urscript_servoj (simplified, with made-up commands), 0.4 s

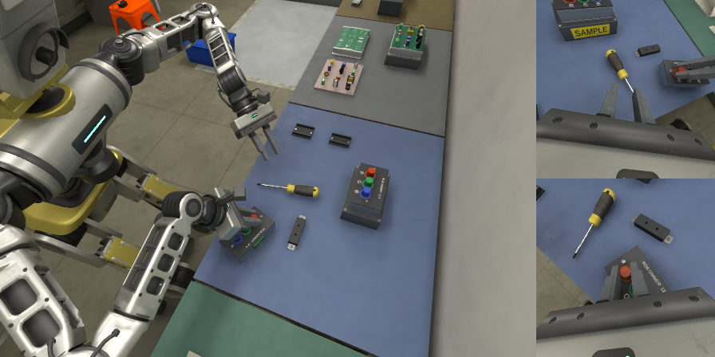R joints 64 36 -79 124 -140 70 49, 421 -13 749, 50 40 -77, 64 -77 1, 18. L joints 73 73 -84 133 -123 42 31, 429 162 796, 57 -47 -67, -64 -77 0, 25. Torso joints 234. Base. Camera 561 -324 1382, -17 56 -81, 97 23 -4
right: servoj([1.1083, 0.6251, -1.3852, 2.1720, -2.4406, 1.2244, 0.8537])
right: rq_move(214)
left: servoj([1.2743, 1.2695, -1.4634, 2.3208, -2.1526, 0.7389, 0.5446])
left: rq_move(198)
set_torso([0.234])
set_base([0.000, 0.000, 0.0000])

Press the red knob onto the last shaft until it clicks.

right: servoj([1.1308, 0.6017, -1.3780, 2.1487, -2.3728, 1.2680, 0.8414])
right: rq_move(235)
left: servoj([1.2801, 1.2698, -1.4604, 2.3215, -2.1431, 0.7432, 0.5411])
set_torso([0.232])
